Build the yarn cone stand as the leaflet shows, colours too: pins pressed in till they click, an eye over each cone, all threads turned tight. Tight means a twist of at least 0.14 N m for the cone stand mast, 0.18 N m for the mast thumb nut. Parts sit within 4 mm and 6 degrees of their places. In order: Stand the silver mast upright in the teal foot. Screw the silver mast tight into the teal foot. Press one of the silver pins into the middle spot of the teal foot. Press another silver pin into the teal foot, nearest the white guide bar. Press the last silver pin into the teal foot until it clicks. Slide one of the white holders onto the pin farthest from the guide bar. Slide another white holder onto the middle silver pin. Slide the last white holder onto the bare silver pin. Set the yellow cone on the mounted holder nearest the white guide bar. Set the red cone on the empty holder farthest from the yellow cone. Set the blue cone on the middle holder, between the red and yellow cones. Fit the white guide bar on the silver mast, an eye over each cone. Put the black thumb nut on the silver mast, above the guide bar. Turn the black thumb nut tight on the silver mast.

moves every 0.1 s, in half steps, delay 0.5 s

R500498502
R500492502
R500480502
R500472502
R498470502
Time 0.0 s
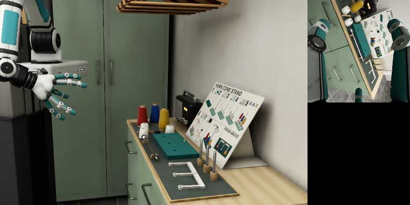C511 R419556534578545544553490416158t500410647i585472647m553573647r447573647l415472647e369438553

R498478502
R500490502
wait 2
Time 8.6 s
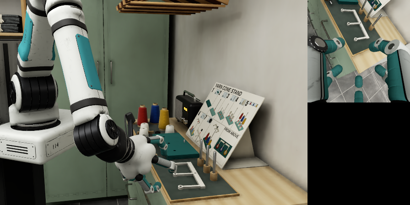C511 R500583436546557568559538429076t500447647i541487647m525534647r475534647l459487647e435464439

R518502566503496514500i499500500m500499500r500499500l501500500
R517502568503496514500t500506497i489503495m493490495r507490495l511504495
R515502568503498514500t500501500i499500500m499499500r501499500l501500500
R511502569503498514500t500502501
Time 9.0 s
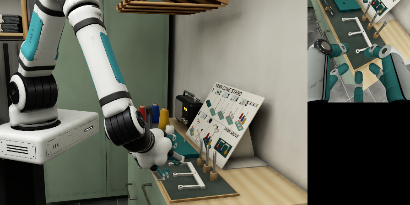C511 R507583450537559571556547432050t500460646i528491647m517524647r483524647l472491647e439463445

R506504568501498514500t500505499i496502498m497496498r503496498l505501498
R506504568501498514500t500500501i502500501m501502501r499502501l498499501
R505504568501498514500t500501500i500500501m501500500r499500500l499500500
R501506569501498514500t500499501i504498502m503504502r497504502l496499502
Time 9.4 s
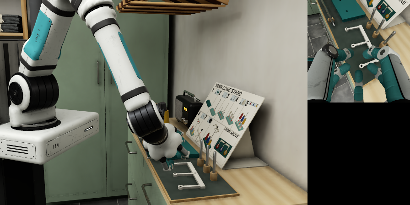C511 R511584465528562573551555434036t500472646i524492646m515520646r485520646l476492646e443463451

R499506569501498514500i502499501
R496506568498500513500
R492506569498500513500
R490506569500498512500l499500500
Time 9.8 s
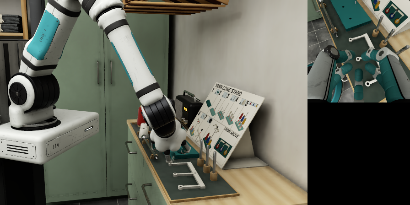C511 R514585480520564574546561435028t500476645i520494645m512517645r488517645l480493645e446463458

R488508567498498513500
R486508566498500513500
R482508566498500513500
R481508564498498513500
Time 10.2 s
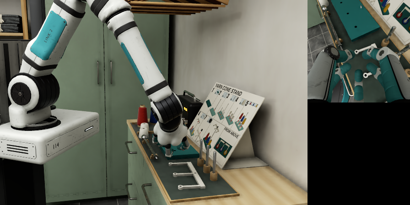C511 R514587496512567574540565435034t500475646i524492647m515520647r485520647l477492647e449463464

R479508565498498511500
R475510564498500511500
R473512562496500513500
R471512562496500511500
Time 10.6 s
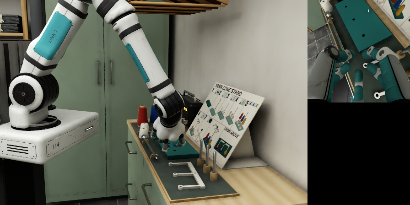C511 R511589511504568573533568434035t500475646i524492647m515520647r485520647l476492647e450463471

R471510562496500511500
R467510561496500511500
R466512559496500511500
R466512557498500511500
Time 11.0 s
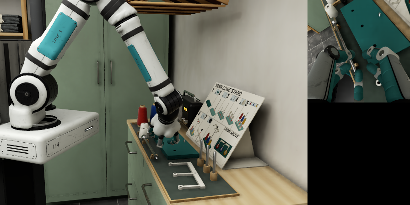C511 R507592526497570571528569433035t500475646i524492647m515520647r485520647l476492647e451464478

R471510550498500509500
R475508539497500507500
R484502521
hold
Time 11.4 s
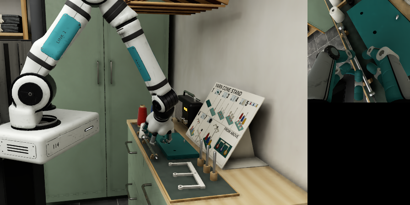C511 R500595540491572569521569430035t500475646i524492647m515520647r485520647l476492647e452464485

R498498498500500500500
hold
hold
hold
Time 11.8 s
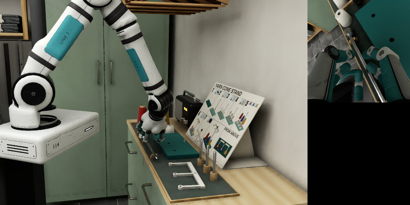C511 R494598551485573566516568429035t500475646i524492647m515520647r485520647l476492647e452466491

hold
R497496496
hold
hold
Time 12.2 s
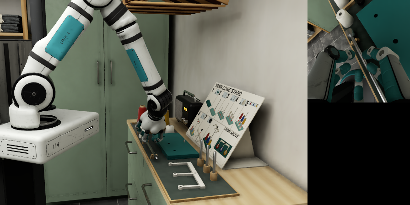C511 R493598552485573566516568428035t500475646i524492647m515520647r485520647l476492647e452466492

hold
R497514496506500501500
R499528494511500502500
R499534494
R497532496t500501500i499501500m499499500r501499500l502500500
R498524498t500502499i496501498m497497498r503497498l504501498
R498514498t500507497i490503495m494491495r506491495l510503495
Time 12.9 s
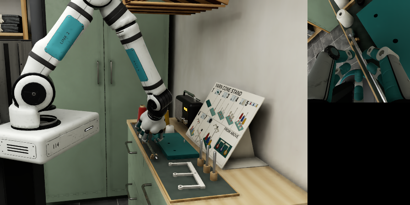C511 R493598552485573566516568428035t500475646i524492647m515520647r485520647l476492647e451465492

R498508498t500502500i497501500m499498500r501498500l502501500
R498508498t500502501i499501502m502502502r501499502l501500502
R498508498t500501502i501500503r497505503l499500503
R498506500t500503501i497501501m501503501r498503501l502501501
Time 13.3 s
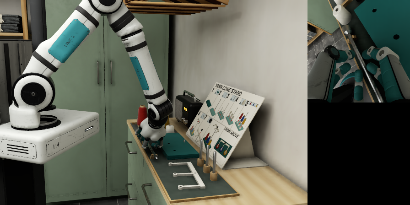C511 R493605551484570570515571432035t500475646i524492647m515520647r485520647l476492647e458470493

Rt500504500i496501500l504502500
R498500498t500504498i494502497m496496498r504495497l506502497
Rt500510495i486504492m491488493r511486493l514504492
Rt500516490i477507484m484479485r517478485l523507484
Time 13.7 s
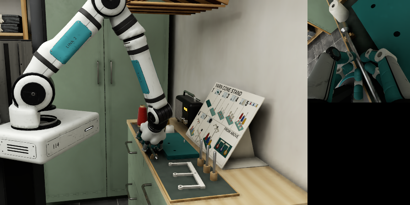C511 R493608551484570570515571432026t500478646i519494646m513517646r488516646l480494645e460472493

Rt500522485i471509476m481474477r520474477l529509477
hold
Rl524508481
Rt500517488m482480480
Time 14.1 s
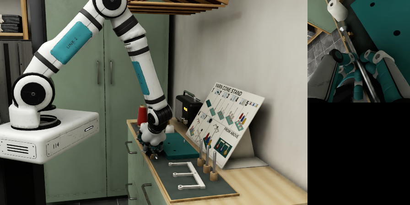C511 R493609551484570570515571432025t500482646i516495646m513518646r487517646l484495646e461473493

hold
Rl524507480
hold
hold
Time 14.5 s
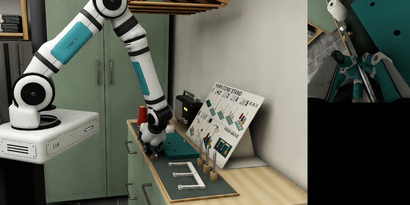C511 R493609551484570570515571432008t500489642i509497642m509509642r491509643l492497641e461473493

R498478498r519478478
R498454500500498498500
R500436500498494488500
R504428501496488476500
R516432507495478462500
R527442511493470450500
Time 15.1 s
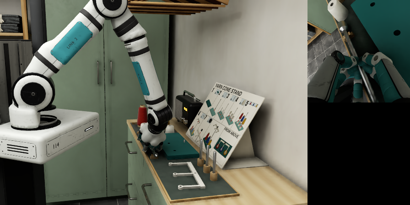C511 R493608551484570570515572432008t500490642i509497642m509509642r491509643l492497641e461473493

R533450512490468447500
R535452514486466448500r519479478
R537452513485466450500
R537452513483466450500i474508478m482481480l524507480
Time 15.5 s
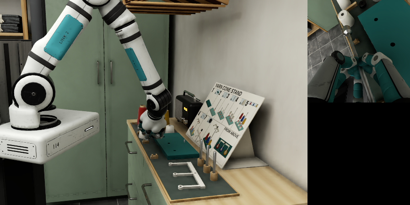C511 R495595552489573567529567432007t500490642i509497642m509509642r492509643l492497641e451465491

R539454513481464453500
R539454515479464453500
R539456515478464455500i475507479m481481481
R539456515474462456500l524506480
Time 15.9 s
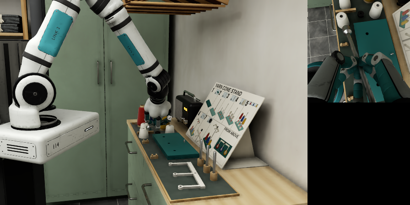C511 R503584555503580560568542440007t500490642i508497642m509509642r492509643l492497641e439459489

R541458515472462458500
R543460514470462459500i474508478
R546470516468462461500m481482480
R546484518467462463500i475507479
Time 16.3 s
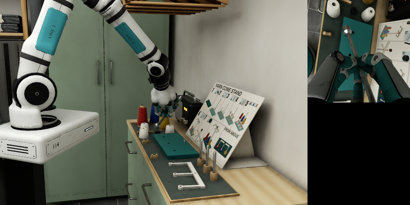C511 R512575558518585550591505459007t500490642i508497642m509509642r492509643l492497641e432456489

R537512513465464466500
R524536510466466468500
R511540504469470475500i474507478
R502534500476478482500
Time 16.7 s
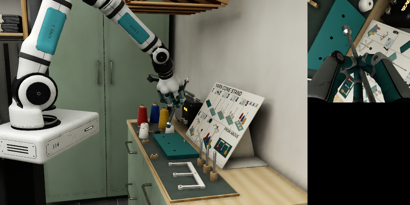C511 R522566561532586539595469490007t500490642i508497642m509509642r492509643l492497641e430456490

R498518498488488488500
R495506497495496495500i475507479
hold
hold
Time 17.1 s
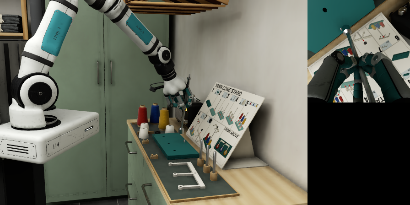C511 R530571564545585527582449525007t500490642i508497642m509509642r492509643l492497641e434458496

R498502498
R500506500500500498500
R500508500l524506480
R498508498
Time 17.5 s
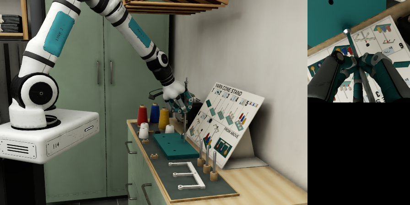C511 R530575564549584523576446536007t500490642i508497642m509509642r492509643l492497641e436460499

R497508496
R497508496i474507479
R498504498m481482481r519480479
hold
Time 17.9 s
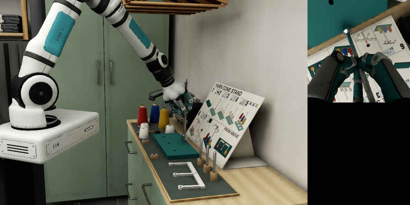C511 R531576564549584523576446537007t500490642i508497642m509509642r492509643l492497641e436460499

Ri474507478l524505480
Rr520480478
Rt500512491i480505484m486485486r515484484l519504486
Rt500504498i493502496m494495496r506494496l507502496
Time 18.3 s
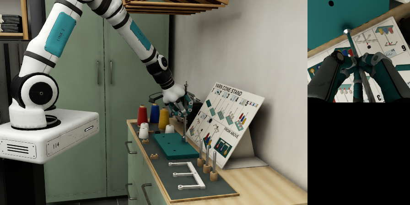C511 R531578564549584523576446536007t500490642i508497642m509509642r492509643l492497641e437461500

Rt500499500i500500501m500500501r500500501l500500501
R498500498502500500500i501500500m500501500r500501500l499500500
Rt500500499m500500499r500500499
R498500498502500498500t500500499i500500499m500500499r500500499l500500499
R497498496501500496500t500498499i502499499m501501499r499501499l498499499
R495494497501500496500t500493501i509497501m504507500r496507500l491497501
R495492497503500493500t500489503i513496503m507512502r494511502l487496504
R495492497503500493500t500489503i512496504m506512503r495509503l487496504
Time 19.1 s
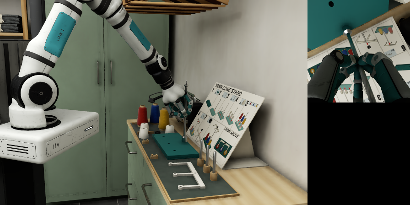C511 R530578564550584524576445536012t500487643i510496643m510511644r490511644l490497642e437461500

R495494497503500495500i509497503m503506503
Rt500496501r499503501l495498501
Rt500498501l497499502
Rl498499501
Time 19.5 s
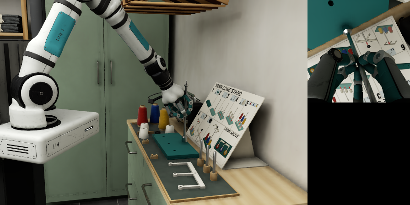C511 R530578564552582524574443535021t500483643i515495643m512514643r488514643l486495642e437460500

Rt500499500i501500500
R498494498t500499500
R498478498
R498458498
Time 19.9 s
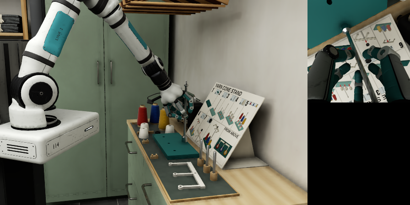C511 R530577564554580526572440534039t500473646i525492646m517523647r484522646l475492646e436460499

R498430500
R500410500498498498500t500501500i499500500m499499500r500499500l501501500
R502410502494494499500t500502500
R504426501488486502500t500506498i492503497m495493497r505493497l508503497
R504454501476470504500t500501500i499500500m499499500r500500501l501500500
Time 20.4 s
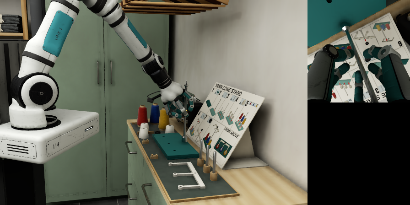C511 R530574563554580526572440534040t500472646i526492646m517523647r484523646l474491646e435459498

R502478500467458506500t500502501i498501501m499498501r501498501l502500501
R502488500465452509500t500505498i493502497m495494497r504494497l508502497
R502488500467450508500t500500501i501500501m500500501r500500501l500500501
R502488500469448510500t500499501i501500501r500501501
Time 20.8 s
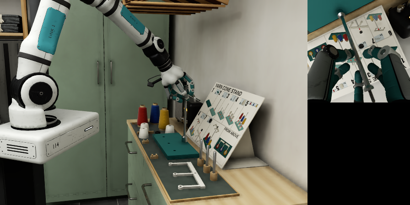C511 R530556564554581525571441539038t500473646i525492646m516522646r484522646l474492646e428456493

R502490500469448510500t500498501r498503502l496499502
R502488500472446511500
R500488500474446513500
R502488500476446513500
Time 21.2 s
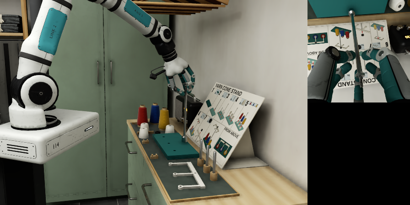C511 R531551564542589520556458571027t500478645i520494645m512517645r487517645l480493645e429456493

R502488500478446512500
R502488500480444514500
R502490500484444515500
R500492500486452515500
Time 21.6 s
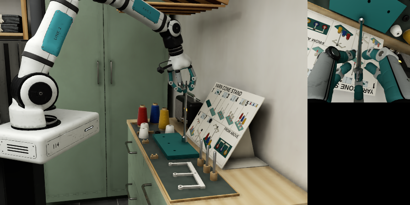C511 R531549564527595514524480595032t500476646i523493647m514519647r486519647l477493647e435459497

R500492498490460514500t500501501i498500500m499498500r501499500l502501500
R500492498492464512500t500501500i496501499m498497499r502498499l503501499
R500492498494468509500t500506498i490503496m494492496r505492496l509503496
R498494500497480507500t500501499i498501499m499499499r501499499l501500499
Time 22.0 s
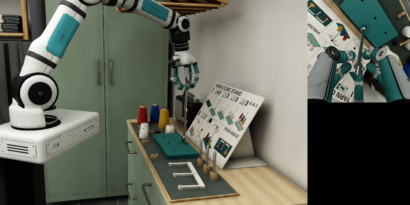C511 R531547564513599506483496599032t500476646i523493647m514519647r486519647l477493647e441463501

Rt500504498i495502497m497496497r503496498l505502498
Rt500498501i504499502m502503502r498503502l497499502
hold
Rt500498502i503499502m502502502r498502502l498499502
